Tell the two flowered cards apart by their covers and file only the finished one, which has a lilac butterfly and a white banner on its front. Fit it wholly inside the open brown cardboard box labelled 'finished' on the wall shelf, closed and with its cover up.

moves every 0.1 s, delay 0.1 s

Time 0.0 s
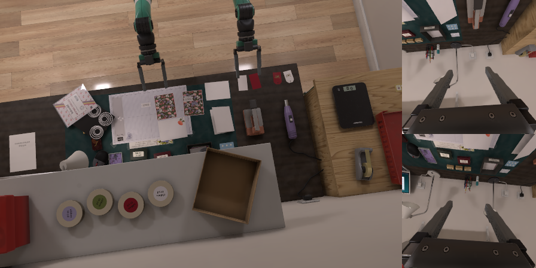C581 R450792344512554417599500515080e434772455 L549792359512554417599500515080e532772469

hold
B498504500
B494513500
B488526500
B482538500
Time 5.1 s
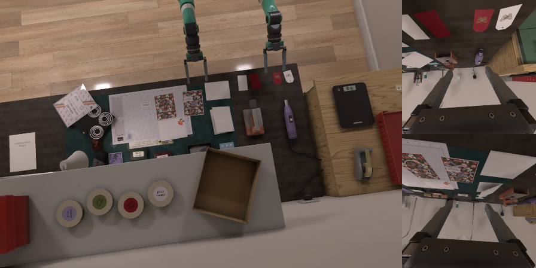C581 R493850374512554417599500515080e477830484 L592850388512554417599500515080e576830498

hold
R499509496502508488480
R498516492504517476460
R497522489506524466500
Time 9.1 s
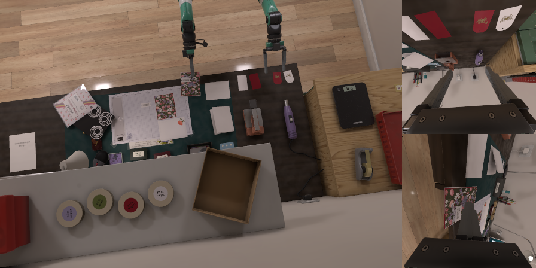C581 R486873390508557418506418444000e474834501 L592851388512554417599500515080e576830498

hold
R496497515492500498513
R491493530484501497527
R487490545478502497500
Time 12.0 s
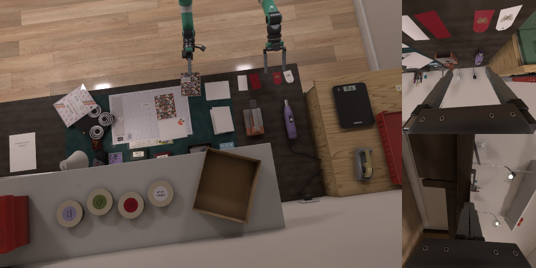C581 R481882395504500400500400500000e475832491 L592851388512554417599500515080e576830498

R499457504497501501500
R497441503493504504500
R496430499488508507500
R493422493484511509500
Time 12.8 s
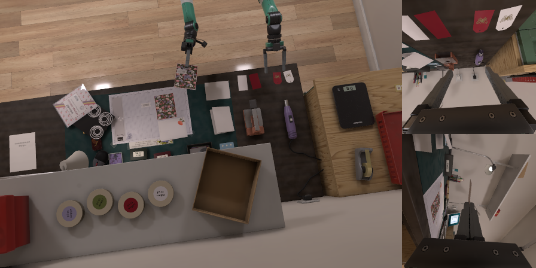C581 R478848393490481402512402517000e474834508 L592851388512554417599500515080e576830498

R484426480494519502500
R484427479496519500500
R484428479497519498500
R483430479498519495500
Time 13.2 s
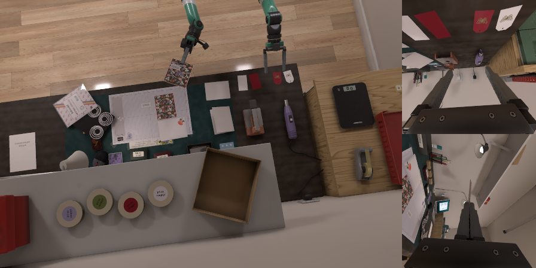C581 R474825387472473408519404523000e475834502 L592851388512554417599500515080e576830498

R483431478498519491500
R483432478499518488500
R483432477501518485500
R483433478503516483500
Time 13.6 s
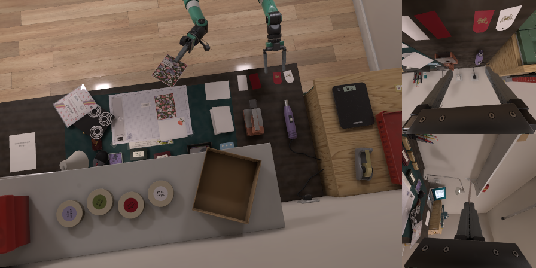C581 R468803380452473417516404522000e480831488 L592851388512554417599500515080e576830498

R484433478505514481500
R484434478508511481500
R484434478510508481500
R484434478512504483500
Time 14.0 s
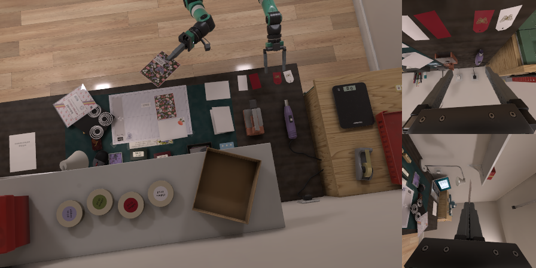C581 R463782373435488425500401516000e488821468 L592851388512554417599500515080e576830498

R484434478514500484500
R484435479517496487500
R484435479520493490500
R485439481522491493500
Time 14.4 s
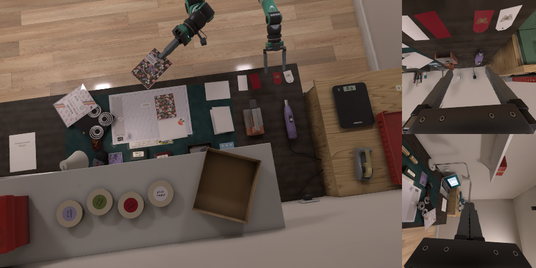C581 R458762366432510427483401502000e491802448 L592851388512554417599500515080e576830498

R487445483523490496500
R491460489518492498500
R495476494
hold
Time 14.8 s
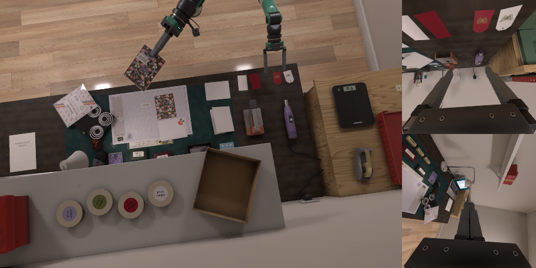C581 R453745360440531427478405478000e487777436 L592851388512554417599500515080e576830498

hold
hold
R499499500
hold
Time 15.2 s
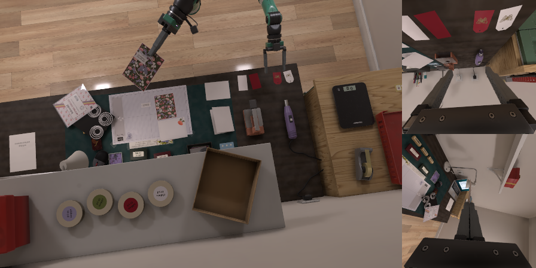C581 R453742360441535427478406473000e486772434 L592851388512554417599500515080e576830498

R500498500 L500498500
R500495500e500495500 L500495500e500495500
R500489500e500489500 L500489500e500490500
R500483500e500483500 L500484500e500483500
R500478500e500478500 L500478500e500478500
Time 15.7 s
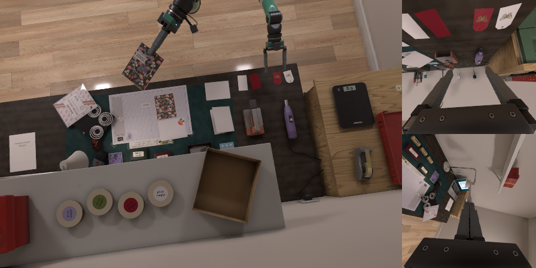C581 R453740360441534427478406473000e486771434 L592849388512554417599500515080e576829498

R500473500e500473500 L500473500e500474500
R500468500e500468499 L500467500e500472499
R500467500e500467499 L500467500e500471499
R500467500e500467499 L500467500e500471499
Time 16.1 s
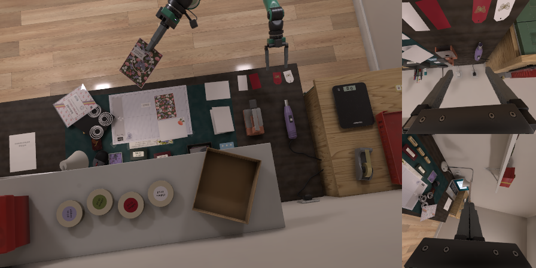C581 R453732360441534427478406473000e486763434 L592840388512554417599500515080e576822498

R500470500e500469500 L500469500e500471499
R500470500e500470500 L500470500e500471500
R500470500e500470500 L500471500e500471500
R500471500e500471500 L500472500e500471500
